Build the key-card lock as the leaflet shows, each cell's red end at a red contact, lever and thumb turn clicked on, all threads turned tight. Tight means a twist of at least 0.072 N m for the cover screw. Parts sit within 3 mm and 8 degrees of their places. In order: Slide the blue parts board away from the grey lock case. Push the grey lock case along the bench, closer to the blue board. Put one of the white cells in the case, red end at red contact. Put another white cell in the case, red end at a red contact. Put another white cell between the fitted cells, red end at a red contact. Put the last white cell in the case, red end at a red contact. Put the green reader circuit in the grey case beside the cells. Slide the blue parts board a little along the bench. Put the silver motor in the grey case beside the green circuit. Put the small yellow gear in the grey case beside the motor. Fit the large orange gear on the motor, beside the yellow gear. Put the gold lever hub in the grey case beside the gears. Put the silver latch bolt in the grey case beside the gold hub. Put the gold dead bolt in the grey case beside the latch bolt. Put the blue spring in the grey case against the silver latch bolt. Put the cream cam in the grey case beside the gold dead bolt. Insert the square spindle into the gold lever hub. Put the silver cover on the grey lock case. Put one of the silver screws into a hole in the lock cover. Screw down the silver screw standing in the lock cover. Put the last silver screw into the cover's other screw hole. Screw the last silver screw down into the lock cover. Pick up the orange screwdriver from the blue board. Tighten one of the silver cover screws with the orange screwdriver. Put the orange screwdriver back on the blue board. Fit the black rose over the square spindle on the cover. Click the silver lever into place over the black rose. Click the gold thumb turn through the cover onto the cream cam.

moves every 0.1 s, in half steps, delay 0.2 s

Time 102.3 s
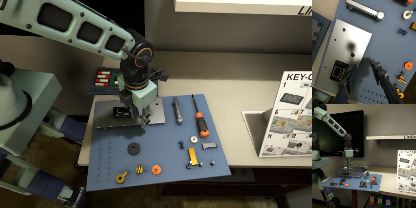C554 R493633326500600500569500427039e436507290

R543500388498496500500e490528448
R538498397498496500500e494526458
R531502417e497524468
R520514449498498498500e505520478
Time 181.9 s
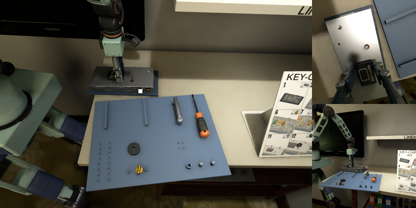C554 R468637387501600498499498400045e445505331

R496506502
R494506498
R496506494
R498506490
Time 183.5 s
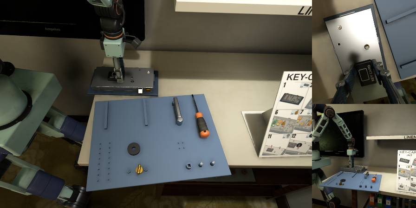C554 R469639387500600499499499400045e447506331

hold
R496500500
R498506498
R494506496
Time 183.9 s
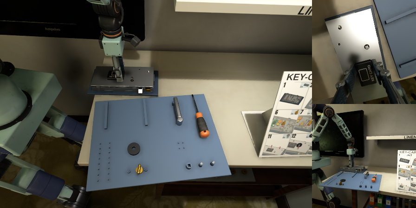C554 R468637387501600498499498400045e445505331

R498508494
R502508492
R508508496
R508508500
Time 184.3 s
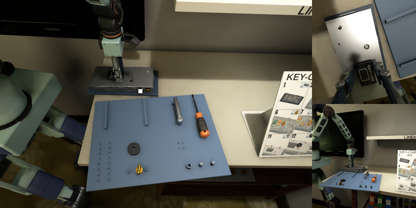C554 R468638387501600499499499400045e445505331

R506506506
R502508508
R496508508
R492504502
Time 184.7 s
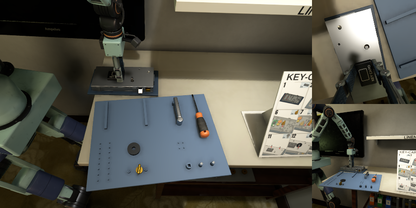C554 R469638387501600499499499400045e446505331

R494504500
R496504498
R498504498
hold
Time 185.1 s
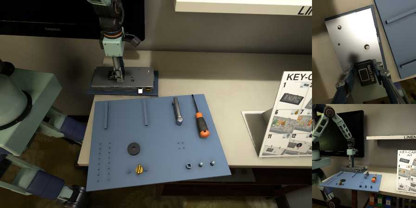C554 R469638388502600498499498400045e446505332

hold
R496498498
R496492496
hold
R498500498
R500506494
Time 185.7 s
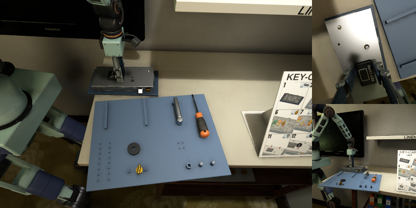C554 R469638387502600499498499400045e445505331

R502508492
R504504496
R504504502
R500504506
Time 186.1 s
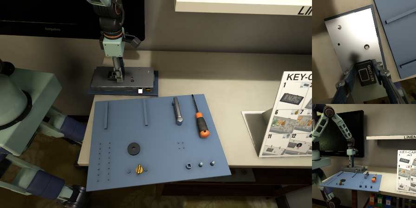C554 R469638387501600499498499400045e446505331

R496504508
R492504504
R488504498
R490504494
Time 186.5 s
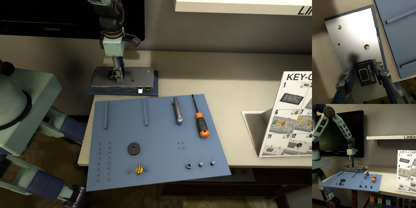C554 R469638388501600498499498400045e446505332

R492504490
R494504494
R496504498
R496504500
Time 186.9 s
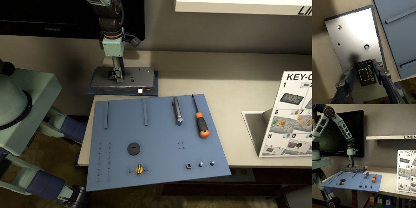C554 R469638387501600499498499400045e445505332

hold
hold
R498502500
R500498500
R500496500
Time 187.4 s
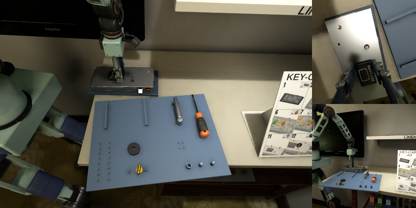C554 R469638387502600499498499400045e445505332

R500494500
hold
hold
hold
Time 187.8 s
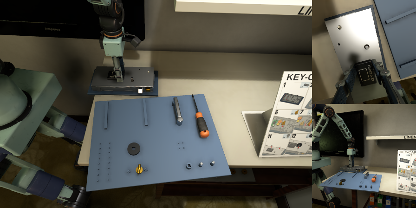C554 R469638387501600499499499400045e445505332

R502496500500500502500
hold
hold
hold
hold
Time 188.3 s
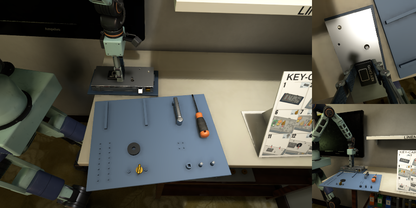C554 R469637387500600498499498400045e446505331

hold
R500498502
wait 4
R500500500
R500502500
R500504500
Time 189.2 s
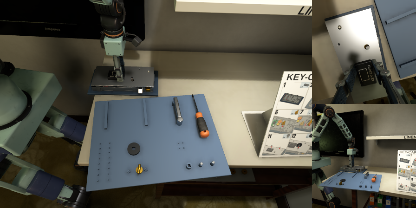C554 R469637388500600498499498400045e446505331

R500504500
R500504500
R500502500500500502500
hold
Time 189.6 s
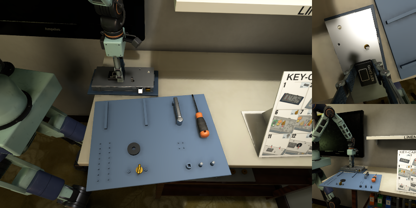C554 R469638388501600499499499400045e446505332

hold
R498502500
R496502500
R494502500
hold
R494500500
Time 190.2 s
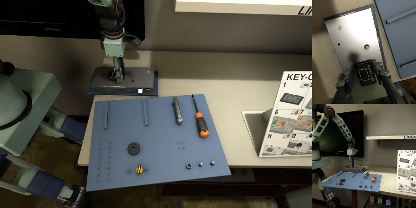C554 R469639387500600499499499400045e446505332

hold
R496500500
R498500500
R500500500
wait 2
R500502500500500500513
hold
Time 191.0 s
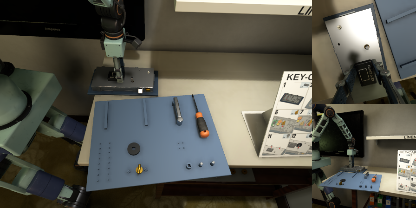C554 R469639387499600499499499400045e447506332

hold
hold
hold
hold
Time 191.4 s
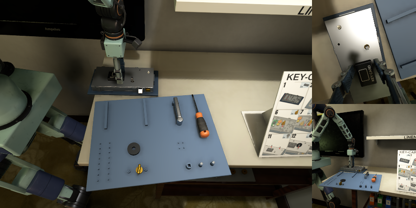C554 R469639387499600499499499400059e447506332

R500470500e485488483
R504440496500496500500e469478471
R517444477500484498500e472480463
R534468457500470500460
R555488432500454502500
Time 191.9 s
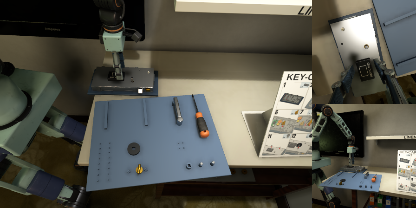C554 R470631387500600499502499400059e443503328

R572498413500440500500
R578502403500434500500
R582502401500430500500
R582504401498430498500e519538417
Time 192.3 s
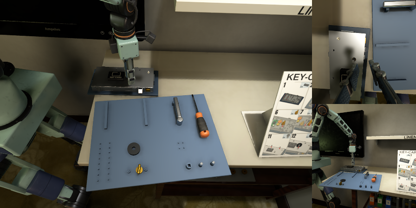C554 R482628370500600499539499408025e443504316

R582502401498430498500
R580502401500430498500
R580502401500430498500
R580502401498430498500
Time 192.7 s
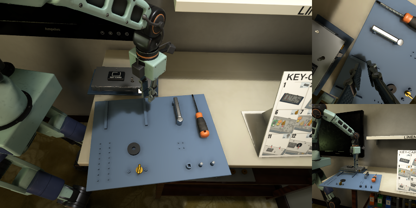C554 R500629348500600500580500440019e448512297

R580502401498430498500
R580502403498432498500e518560447
R582502403498430498500e520562453
R580502403498430498500e520562463
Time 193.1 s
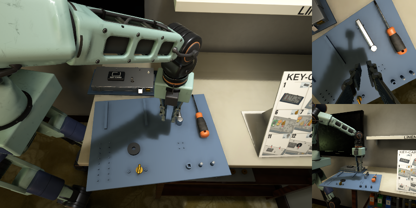C554 R518629326500600500599500489019e451523282

R578502403498432498500
R574502411498436498500
R563504427498446498500
R542514456498464496500
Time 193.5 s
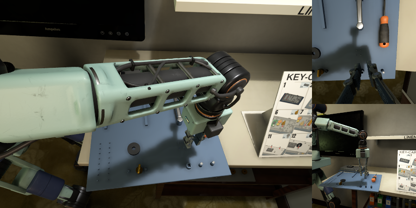C554 R535629304500600501592500539019e455538273

R521522479498482496500
R508516496
hold
R500500502498500500500
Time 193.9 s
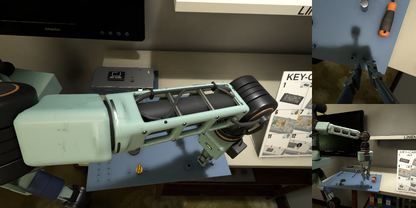C554 R542633295500600501581499559019e459546272

hold
R500502502
R498510502
R496518502500500502500
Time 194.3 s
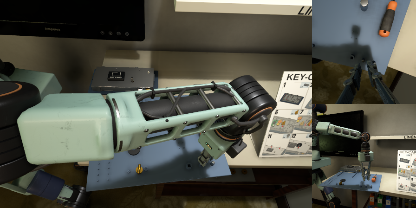C554 R543633296500600500581500559019e459546273

R496524500
R498528500
R500530500e502520492
R500530502
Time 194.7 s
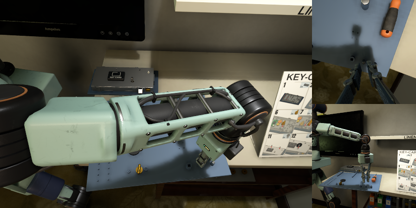C554 R542637296499600500581501559019e460548273

R500522500
R500512500
hold
hold
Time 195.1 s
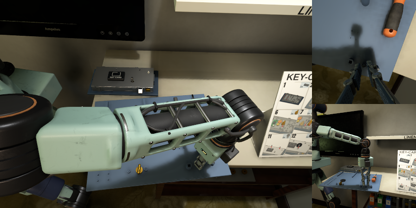C554 R542643296499600500581501559019e461551272

R500500500500500500482
hold
hold
hold
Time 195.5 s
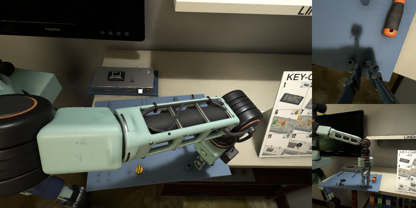C554 R542643296499600500581501559015e461551272

hold
hold
hold
hold
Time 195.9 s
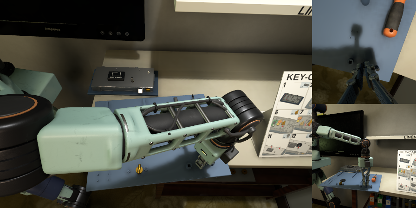C554 R542643296499600500581501559008e461551272

R500478500
R496458504
R485464517500496500500
R472484537500490500500
R453492562500482500500
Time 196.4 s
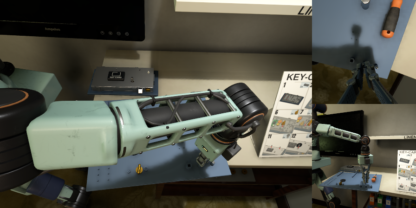C554 R541637296500600500580500559008e460549272

R437492581500478500500e480470497
R428492591502474502500e482472499
R426492593502474502500e490472508
R426492595500474502500e494472512
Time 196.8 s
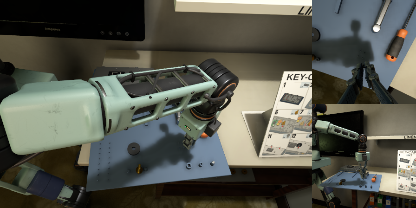C554 R530636311501600499571500570008e456542271

R424492595500474502500e497476516
R426492595502474502500
R426492597502472502500
R426492595502472500500
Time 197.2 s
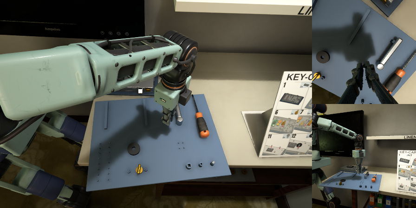C554 R514634332501600499556501583008e454535274

R426492595502474500500e513484535
R424492595500474502500e518490539
R426492595500474502500e522490547
R426490595502474502500e524490553
